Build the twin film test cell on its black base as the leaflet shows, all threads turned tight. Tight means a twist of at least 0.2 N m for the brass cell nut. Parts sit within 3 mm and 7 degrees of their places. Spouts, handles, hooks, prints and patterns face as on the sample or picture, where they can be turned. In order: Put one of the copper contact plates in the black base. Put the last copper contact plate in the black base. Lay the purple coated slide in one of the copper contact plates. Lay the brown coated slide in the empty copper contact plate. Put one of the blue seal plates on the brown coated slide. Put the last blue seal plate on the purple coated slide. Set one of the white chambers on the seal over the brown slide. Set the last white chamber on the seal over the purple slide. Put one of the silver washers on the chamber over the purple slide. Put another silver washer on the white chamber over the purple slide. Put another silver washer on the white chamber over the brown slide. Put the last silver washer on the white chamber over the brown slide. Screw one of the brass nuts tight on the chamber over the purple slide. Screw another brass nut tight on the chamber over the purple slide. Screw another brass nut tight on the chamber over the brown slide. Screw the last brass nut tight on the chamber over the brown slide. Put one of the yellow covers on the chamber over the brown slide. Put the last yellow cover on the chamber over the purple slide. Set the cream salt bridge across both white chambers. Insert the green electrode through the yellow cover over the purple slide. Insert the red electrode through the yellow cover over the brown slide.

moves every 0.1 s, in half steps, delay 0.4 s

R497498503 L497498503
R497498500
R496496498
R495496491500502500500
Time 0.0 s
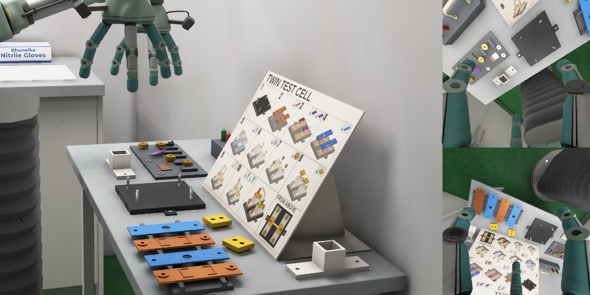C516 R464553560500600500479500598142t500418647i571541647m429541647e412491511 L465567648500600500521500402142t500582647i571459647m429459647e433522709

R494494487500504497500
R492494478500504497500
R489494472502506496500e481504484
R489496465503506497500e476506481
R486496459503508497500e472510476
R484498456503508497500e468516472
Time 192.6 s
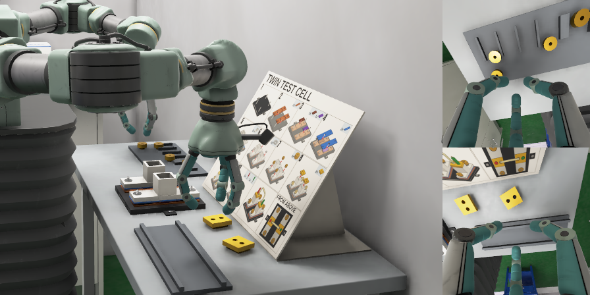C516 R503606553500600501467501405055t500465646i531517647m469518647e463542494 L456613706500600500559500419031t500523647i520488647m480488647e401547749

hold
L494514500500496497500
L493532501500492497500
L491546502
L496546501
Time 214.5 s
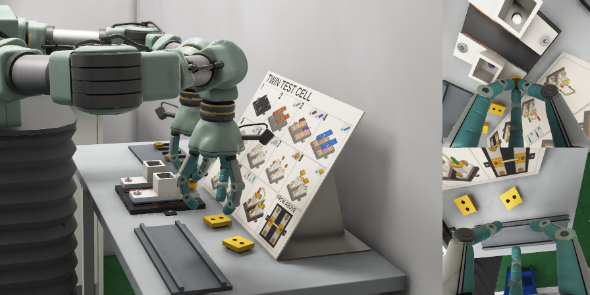C516 R503606553500600501467501405055t500465646i531517647m469518647e464543495 L491614616500600500502500600006t500511647i510495647m490494647e458556678

L498510501500596500500
L497510503502628499500
L497508503500640500500t500499499i501499501
L497508503500642500500t500498499m500498501e502478499
L497508503500642500500e502484496
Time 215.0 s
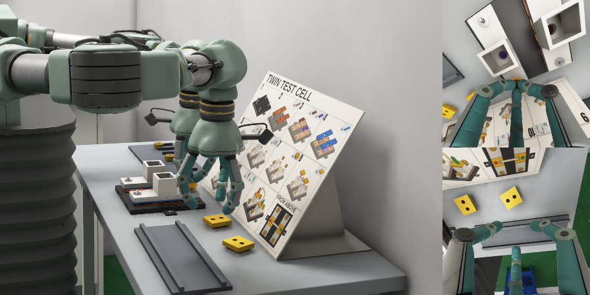C516 R503606553500600501467501405055t500465646i531517647m469518647e464542495 L491615616500600500469500595006t500512647i509495646m490495646e457561678

L497508503500642500500i502498501
L497508503500640500500m500497502
L497508503500640500500t500497499i502498502
L497508503502642499500m499497502
L497508503502642499500i502499502
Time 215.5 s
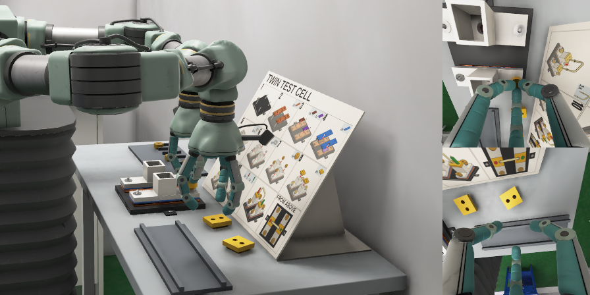C516 R503606553500600501467500405055t500465646i531517647m469518647e464543495 L491615616500600500570500571005t500512647i508495646m491496646e458554678

L495510504500642500500m498497502
L495510504500642500500
L497510503500642500500
L497510503500642500500m498497502
L497510503500640500500t500498498i503500502e501492492
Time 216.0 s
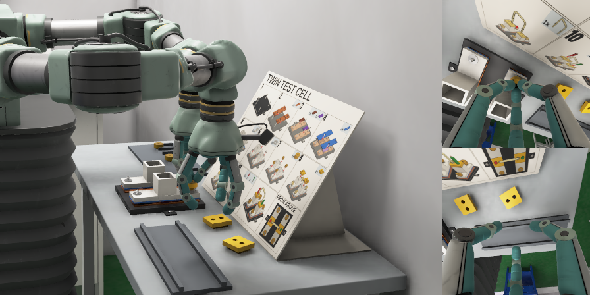C516 R503606553500600501467501405055t500465646i531517647m469518647e464542495 L491615616501600500595499469005t500511647i509494646m491495646e458547678

L497510503500640500500m497497502e500498494
L497510503500642500500
L497510503500642500500t500501501
L498510501500642500500i504500502
L498510501500640500500
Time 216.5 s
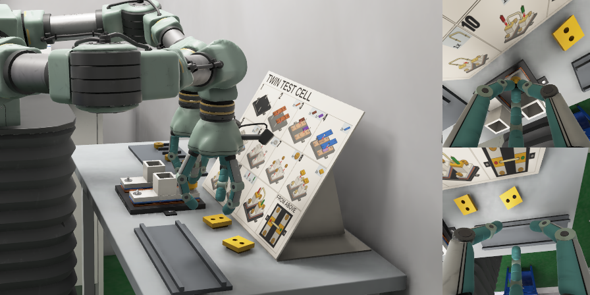C516 R503606553500600501467501405055t500465646i531517647m469518647e464542495 L491615616500600499514499401005t500510646i509494646m491495646e457542677

L498510501500642500500m497496502
L497510500500642500500i505500502
L497510500500634500500t500501500
L497510500500592500500
Lt500502501i506500502m497495502
